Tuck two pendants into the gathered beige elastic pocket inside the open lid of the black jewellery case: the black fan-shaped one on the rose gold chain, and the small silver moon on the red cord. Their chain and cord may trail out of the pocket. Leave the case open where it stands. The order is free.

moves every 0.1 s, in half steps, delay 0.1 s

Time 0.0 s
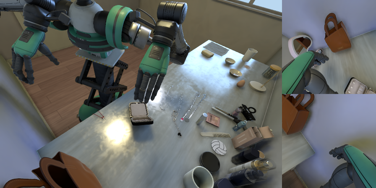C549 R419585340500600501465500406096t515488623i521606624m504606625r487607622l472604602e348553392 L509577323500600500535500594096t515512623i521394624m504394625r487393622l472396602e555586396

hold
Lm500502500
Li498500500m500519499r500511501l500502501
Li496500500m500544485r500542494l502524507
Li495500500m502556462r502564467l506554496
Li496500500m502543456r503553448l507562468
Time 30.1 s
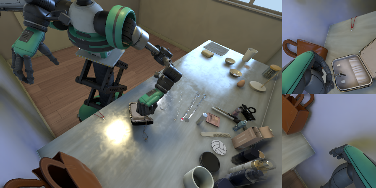C549 R419585340500600500465500406096t515488623i521606624m504606625r487607622l472604602e348553392 L518626324507588454595508531000t518461606i519450607m506456567r490459560l478460555e545612429

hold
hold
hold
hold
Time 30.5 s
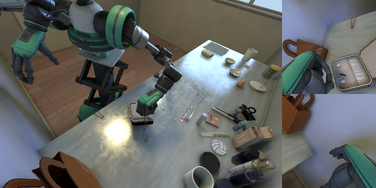C549 R419585340500600500465500406096t515488623i521606624m504606625r487607622l472604602e348553392 L518626324507588454595508531000t518461606i519450607m506456567r490459560l478460555e545612429

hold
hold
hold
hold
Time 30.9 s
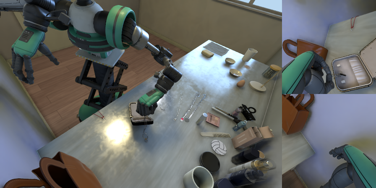C549 R419585340500600500465500406096t515488623i521606624m504606625r487607622l472604602e348553392 L518626324507588454595508531000t518461606i519450607m506456567r490459560l478460555e545612429

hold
L503512499
L505524498500502500500
L505530498
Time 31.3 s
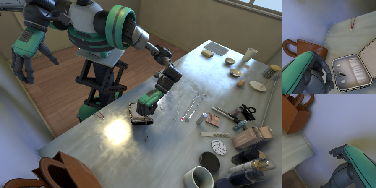C549 R419584340500600500465500406096t515488623i521606624m504606625r487607622l472604602e348553392 L518627324508588454595508531000t518461606i519450607m506456567r490459560l478460555e545612429

L503528499
L499526502e496502511
L500526506e495502513
L501526507e494502515
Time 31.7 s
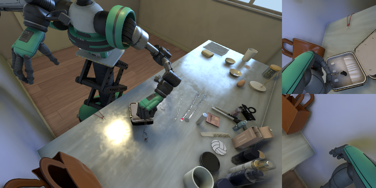C549 R419584340500600501465500406096t515488623i521606624m504606625r487607622l472604602e348553392 L518633323507588454595508530000t518461606i519450607m506456567r490459560l478460555e544613430

L504524506
L503514503
hold
hold
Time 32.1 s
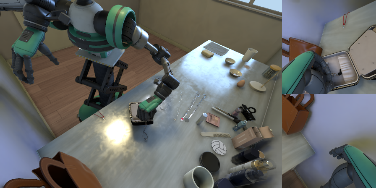C549 R419584340500600500465500406096t515488623i521606624m504606625r487607622l472604602e348553392 L519638325507588454595508530000t518461606i519450607m506456567r490459560l478460555e543613432

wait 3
Lt500500499i500499499m500500502r500500501l501500501
Lt500504500i499493500r500501503l501501503
Lt500507501i499488500m500500502r500502504l500501504
Lt500507501m500500502l500501504
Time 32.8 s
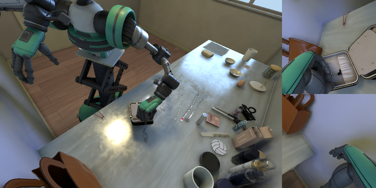C549 R419585340500600500465500406096t515488623i521606624m504606625r487607622l472604602e348553392 L519638325507588454595508530000t518463606i519447607m507456569r490459562l479460556e543613432

Lm500500502r500500502l500500502
Lm500500505r500500502
hold
Lr500500501
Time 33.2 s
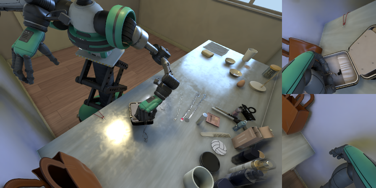C549 R419584340500600500465500406096t515488623i521606624m504606625r487607622l472604602e348553392 L519638325507588454595508530006t517468607i518438607m507457573r490460565l479461559e543613432

hold
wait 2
L498492506
L497482514499498502500
L497472518
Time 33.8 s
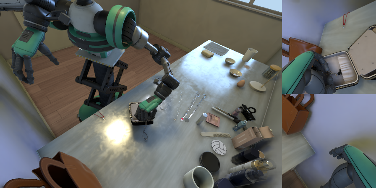C549 R419585340500600501465500406096t515488623i521606624m504606625r487607622l472604602e348553392 L519638325507588454595508530006t517468607i518438607m507457575r490460566l479461559e543613432

L496468520
L498470516
L497478512
hold
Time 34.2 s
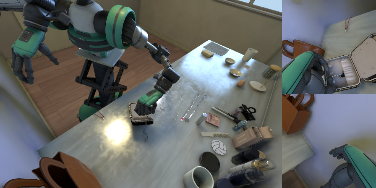C549 R419584340500600500465500406096t515488623i521606624m504606625r487607622l472604602e348553392 L518631329507588453595509531006t517468607i518438607m507457575r490460566l479461559e542613435

L499496502
hold
hold
L496496499503506497500t500503500i499497501
L490490498506512496500t500506500i499494500
